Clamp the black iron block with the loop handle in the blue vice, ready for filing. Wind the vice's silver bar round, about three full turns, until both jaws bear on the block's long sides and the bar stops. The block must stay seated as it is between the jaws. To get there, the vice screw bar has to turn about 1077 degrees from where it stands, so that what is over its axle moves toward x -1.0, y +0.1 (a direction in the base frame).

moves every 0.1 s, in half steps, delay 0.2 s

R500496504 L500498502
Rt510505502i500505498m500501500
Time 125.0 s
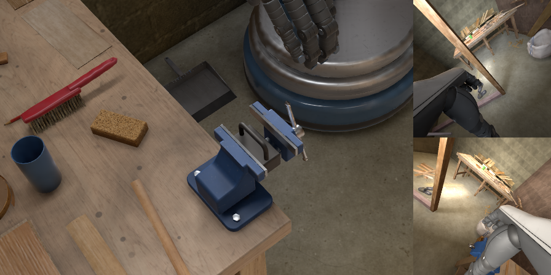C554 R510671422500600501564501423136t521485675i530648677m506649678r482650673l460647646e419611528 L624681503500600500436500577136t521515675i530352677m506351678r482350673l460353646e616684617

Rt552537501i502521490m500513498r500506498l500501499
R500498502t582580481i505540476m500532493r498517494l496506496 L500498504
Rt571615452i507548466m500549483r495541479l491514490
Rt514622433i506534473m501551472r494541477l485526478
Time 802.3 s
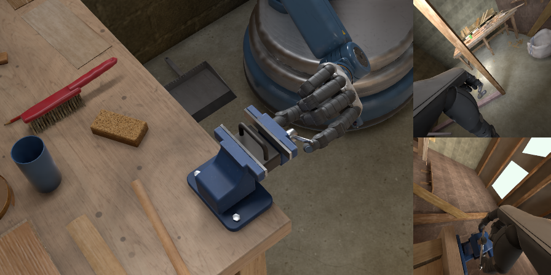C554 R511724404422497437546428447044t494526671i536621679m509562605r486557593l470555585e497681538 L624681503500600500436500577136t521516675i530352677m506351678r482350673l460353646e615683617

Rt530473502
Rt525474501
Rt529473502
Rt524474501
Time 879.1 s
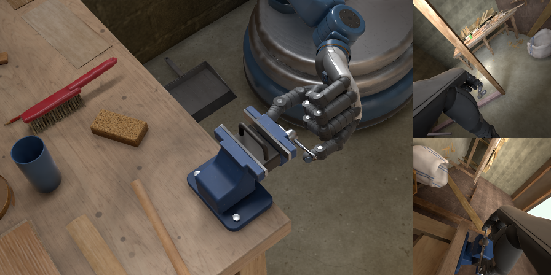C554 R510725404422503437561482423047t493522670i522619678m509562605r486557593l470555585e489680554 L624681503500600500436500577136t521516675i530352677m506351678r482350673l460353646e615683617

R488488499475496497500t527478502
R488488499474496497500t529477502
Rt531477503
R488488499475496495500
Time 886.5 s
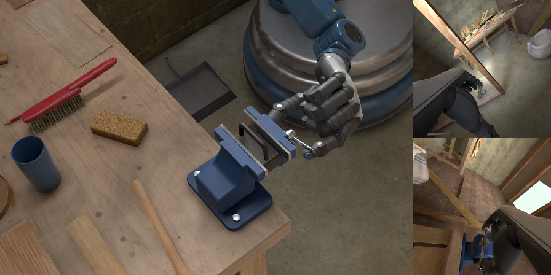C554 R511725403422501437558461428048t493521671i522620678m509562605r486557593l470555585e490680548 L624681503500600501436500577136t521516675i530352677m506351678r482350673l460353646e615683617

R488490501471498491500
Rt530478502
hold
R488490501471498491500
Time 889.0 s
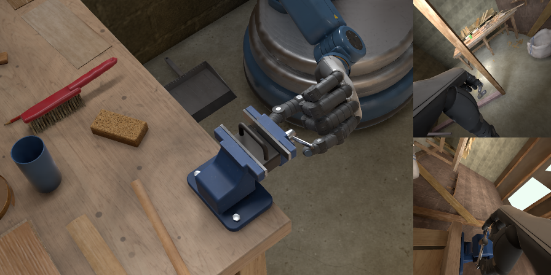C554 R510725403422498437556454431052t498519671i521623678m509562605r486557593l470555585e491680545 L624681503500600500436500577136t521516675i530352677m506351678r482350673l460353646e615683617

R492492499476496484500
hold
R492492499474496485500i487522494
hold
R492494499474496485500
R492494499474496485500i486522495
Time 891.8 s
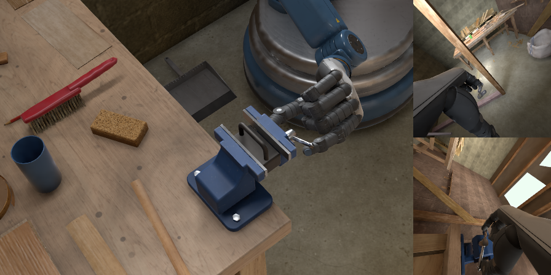C554 R511725402423499437554447435052t494517671i522620678m509562605r486557593l470555585e492680543 L624681503500600500436500577136t521516675i530352677m506351678r482350673l460353646e615683617

Rt529481502
R488492501468500487500t530481502i480524493
hold
R488492501468502487500i480525492
R488494501468502487500t531481502i479526492
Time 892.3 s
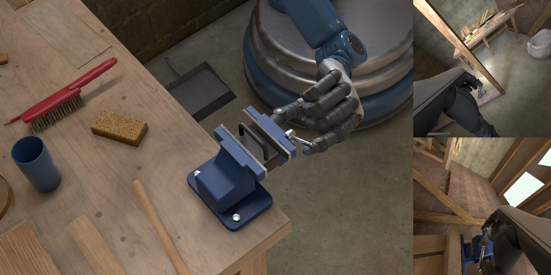C554 R511725402423499436554445436052t493517671i523619678m509562605r486557593l470555585e492680543 L624681503500600500436500577136t521516675i530352677m506351678r482350673l460353646e615683617

hold
R488492503468502485500i478527492
R488492503466502486500
Ri477527491
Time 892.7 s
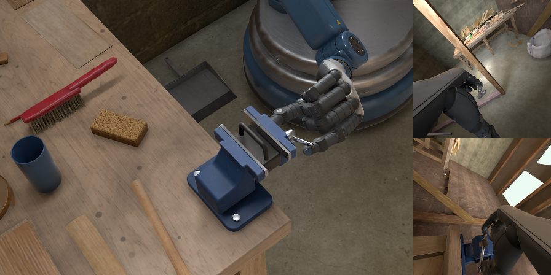C554 R511725402423499436553444436051t492517671i523618678m509562605r486557593l470555585e493680542 L624681503500600500436500577136t521516675i530352677m506351678r482350673l460353646e615683617

Rt525481502i476528491
R488494501466502488500t527481502
Rt531480502i476529491
Rt526480502
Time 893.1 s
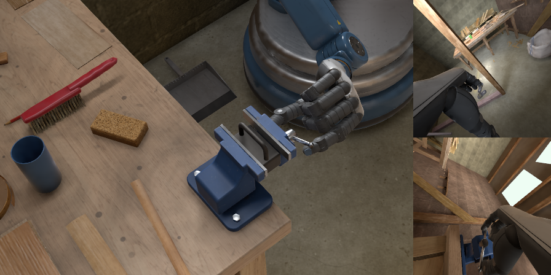C554 R511725402423500436552442437051t492518671i524618678m509562605r486557593l470555585e493680542 L624681503500600500436500577136t521516675i530352677m506351678r482350673l460353646e615683617

R488492501468502487500t528480502i475530490
Rt527480502
R488492501466502488500t528480502i475531490
Rt527480502
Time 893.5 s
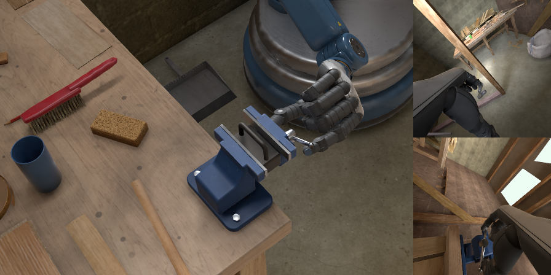C554 R511725402423499436552441438050t491519671i525619678m509562605r486557593l470555585e493680542 L624681503500600500436500577136t521516675i530352677m506351678r482350673l460353646e615683617

R488492501466502488500t528479502i476532490
Rt527480502i476533490
R488494499468502487500t528479502
R488494499466502488500t527479502i475534489
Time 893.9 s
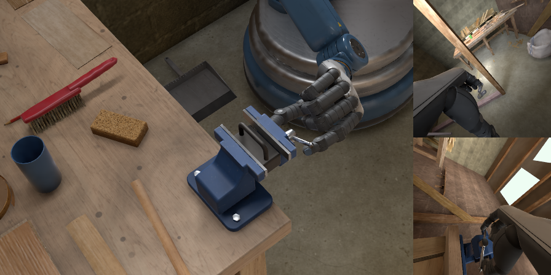C554 R511725402423499436551440439049t491520671i526619679m509562605r486557593l470555585e494680541 L624681503500600500436500577136t521516675i530352677m506351678r482350673l460353646e615683617

R488494499466502488500t528479502
Rt527479502
R488494499466502488500t528478502i474535489
Rt527479502
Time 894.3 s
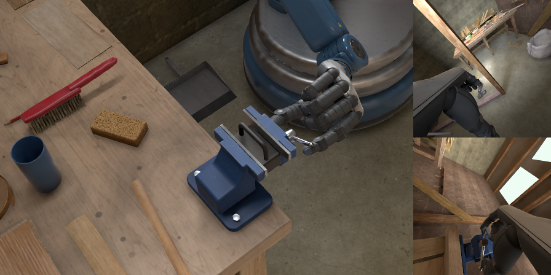C554 R511725402423500436551438440048t491520671i527619679m509562605r486557593l470555585e494680541 L624681503500600500436500577136t521516675i530352677m506351678r482350673l460353646e615683617

Rt528478502
R488494499466504488500t527478502
Rt528478502
Rt527478502i473535488
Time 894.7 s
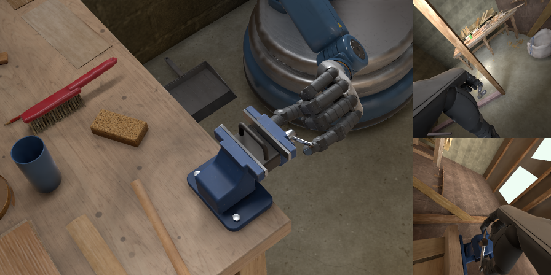C554 R511725402423500436550437440048t490521671i528619679m509562605r486557593l470555585e494680541 L624681503500600500436500577136t521516675i530352677m506351678r482350673l460353646e615683617

R488494499466502488500t528477502
Rt527477502
R490494497466502488500t528477502
Rt527477502
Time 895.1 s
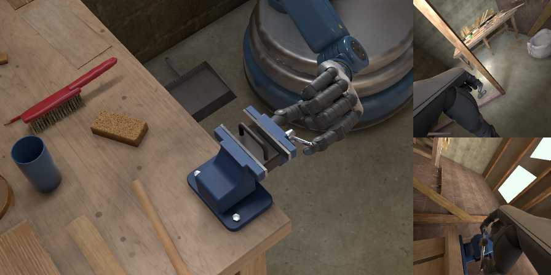C554 R511725402423499436549436441047t490522671i529619679m509562605r486557593l470555585e494680540 L624681503500600500436500577136t521516675i530352677m506351678r482350673l460353646e615683617

R490494497466502488500t528477502
hold
R488492499466504488500
hold
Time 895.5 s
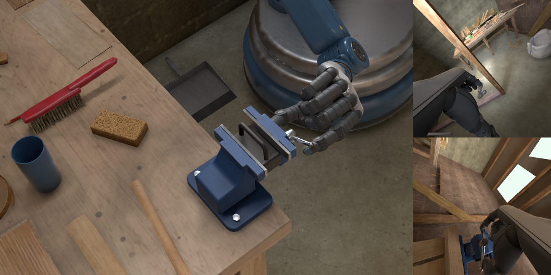C554 R511725402423499436549435442047t489522670i529619679m509562605r486557593l470555585e495680540 L624681503500600500436500577136t521516675i530352677m506351678r482350673l460353646e615683617

R488492497466502488500
R490492497i471536488
Rt528477502
Rt529477502
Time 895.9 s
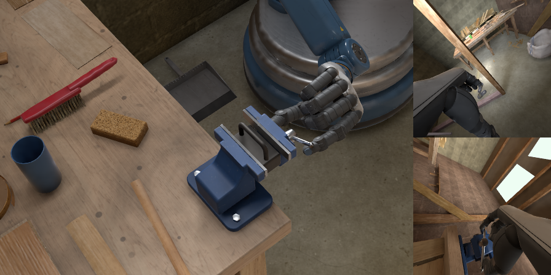C554 R511725402423499436548434443046t489523670i530619679m509562605r486557593l470555585e495681539 L624681503500600500436500577136t521516675i530352677m506351678r482350673l460353646e615683617

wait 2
Rt529476503
Rt529477503
Rt529476503
hold
R490494497471502489500
Rt529476502
hold
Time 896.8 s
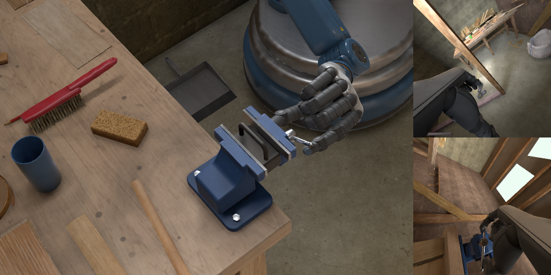C554 R511725402423499436548434443046t489523670i530619679m509562605r486557593l470555585e496681539 L624681503500600500436500577136t521516675i530352677m506351678r482350673l460353646e615683617

hold
Rt529476502
Rt528476502
hold
hold
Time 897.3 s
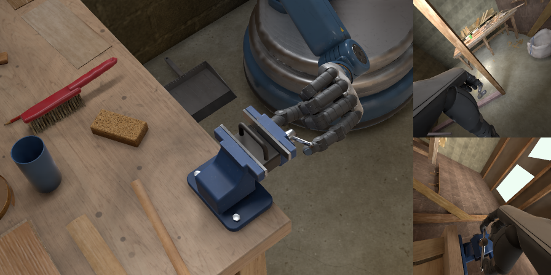C554 R511725402422498437549434442046t489524670i530620679m509562605r486557593l470555585e496681539 L624681503500600500436500577136t521516675i530352677m506351678r482350673l460353646e615683617

R490494497472500487500t528476503
hold
hold
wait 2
R492494497472500487500
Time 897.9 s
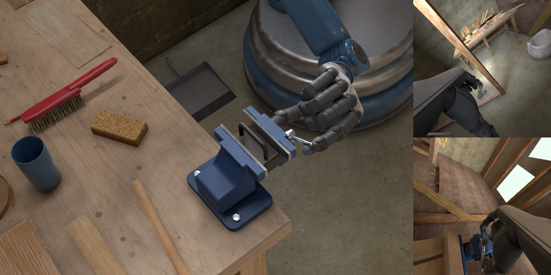C554 R511725402422498437549435442046t489524670i530620679m509562605r486557593l470555585e496681539 L624681503500600500436500577136t521516675i530352677m506351678r482350673l460353646e615683617

hold
hold
hold
hold
R490494497
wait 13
R490494497470500485500
hold
hold
hold
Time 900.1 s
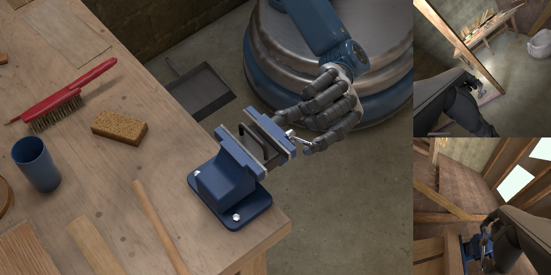C554 R511725402422498437549435442046t489524670i530620679m509562605r486557593l470555585e496681539 L624681503500600500436500577136t521516675i530352677m506351678r482350673l460353646e615683617

hold
hold
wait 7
R490492499477500492500
R490492499486500500500
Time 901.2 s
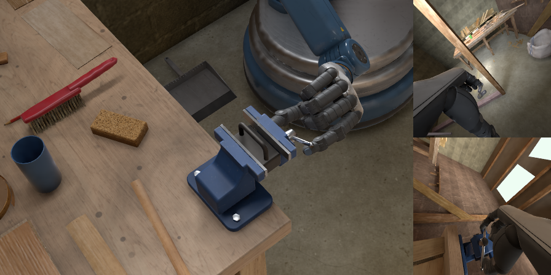C554 R511725402422498437548434442046t489524670i530620679m509562605r486557593l470555585e496681539 L624681503500600500436500577136t521516675i530352677m506351678r482350673l460353646e615683617

R490492501490500503500t527476502
R490490501492498503500
R490488503494496503500t525477501i475533488
R492486503494496503500i476532488e492498497
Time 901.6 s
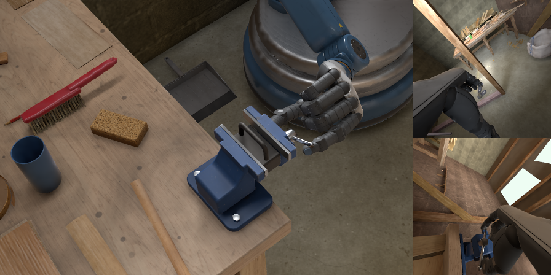C554 R511725403422498438552442437049t494522671i525622678m509562605r486557593l470555585e494680541 L624681503500600501436500577136t521516675i530352677m506351678r482350673l460353646e615683617

R492486505494496503500
R496484504494494503500t520480501i482530490
R496484502498494504500t518480500
R498484502503496506500t517481500i484528491
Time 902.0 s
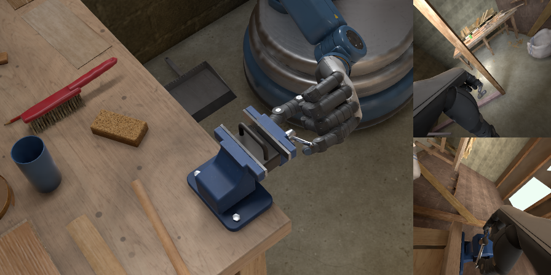C554 R510725403422498438556456430053t503519672i517624677m509562605r486557593l470555585e490680546 L624681503500600501436500577136t521516675i530352677m506351678r482350673l460353646e615683617

R500486502505496508500i485526491
R504482498507496507500t506496500i487519493
R500494504513498511500t500504502i500484504
R503494506515498510500t497509503i505471507
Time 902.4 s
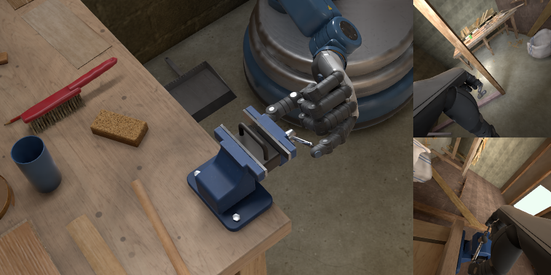C554 R509723403423497437560467428086t521499672i515651672m509562605r486557593l470555585e487679549 L624681503500600501436500577136t521516675i530352677m506351678r482350673l460353646e615683617

R511496513511500509500t500511503i506473505
R522498520506500503500t500509502i505485502
R537498530t503505501
R550496539t501502501
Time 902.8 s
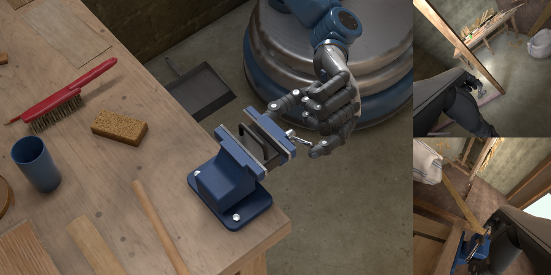C554 R511722404423498436563479425066t519507675i519627677m509562605r486557593l470555585e486679552 L624681503500600501436500577136t521516675i530352677m506351678r482350673l460353646e615683617

R561498546i501499500
R566498549e515504508
R559496546i500499500e510502503
R550498539e517504506
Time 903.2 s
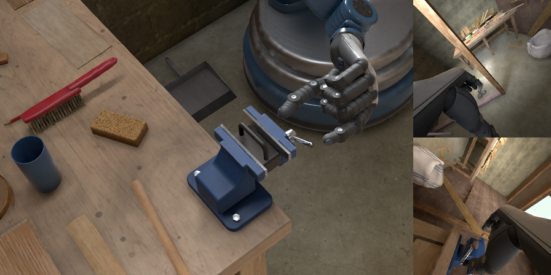C554 R520723411423499436563480425059t521512677i521622678m509562605r486557593l470555585e490681557 L624681503500600501436500577136t521516675i530352677m506351678r482350673l460353646e615683617

R539498530e517504504
R528498521e506502495
R513498511e499500492
hold
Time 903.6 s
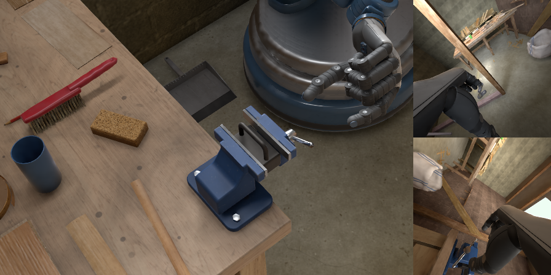C554 R532722419423499436563480425059t521512677i521621678m509562605r486557593l470555585e493681559 L624681503500600501436500577136t521516675i530352677m506351678r482350673l460353646e615683617

hold
hold
hold
hold
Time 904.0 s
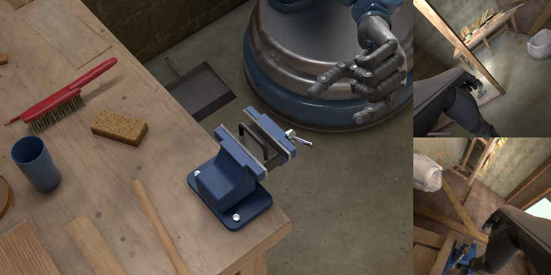C554 R533723420423499436563480425058t521512677i521621678m509562605r486557593l470555585e493681558 L624681503500600501436500577136t521516675i530352677m506351678r482350673l460353646e615683617

hold
hold
hold
hold
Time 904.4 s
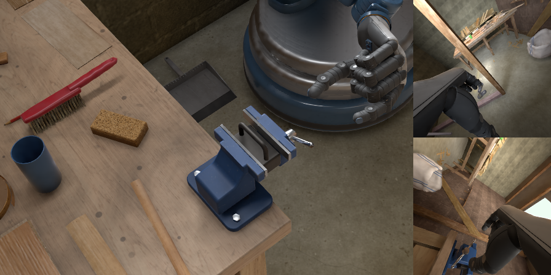C554 R533723420423499436563480425058t521512677i521621678m509562605r486557593l470555585e493681558 L624681503500600500436500577136t521516675i530352677m506351678r482350673l460353646e615683617

hold
hold
hold
hold
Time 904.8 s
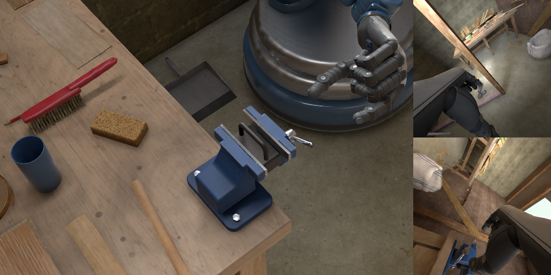C554 R533723420423499436563480425058t521512677i521621678m509562605r486557593l470555585e493681558 L624681503500600500436500577136t521516675i530352677m506351678r482350673l460353646e615683617

done
